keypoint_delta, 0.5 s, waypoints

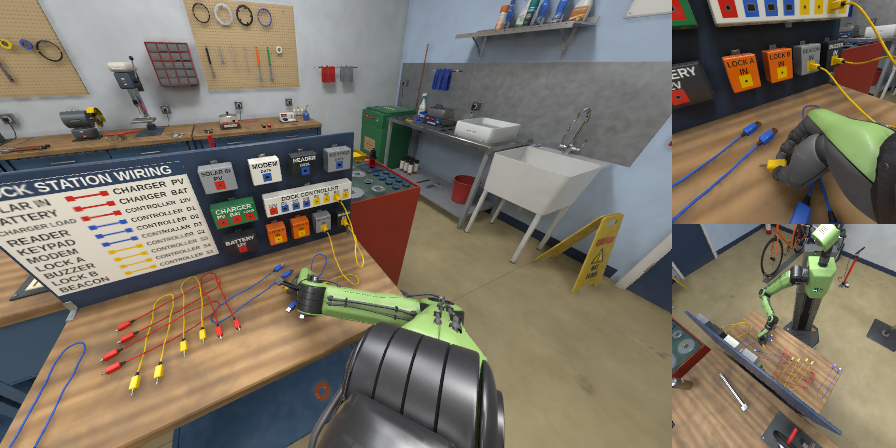R -144 593 473, -58 79 21, 34 0 94, 1, tips 16 35 124, 20 58 126, 6 45 62, -10 43 56. Base. Head -60 36. Camera 607, 0 58 81, 100 0 0

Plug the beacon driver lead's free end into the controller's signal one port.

R501499499499499495502499504t500496500i500504500m500500500r500500500
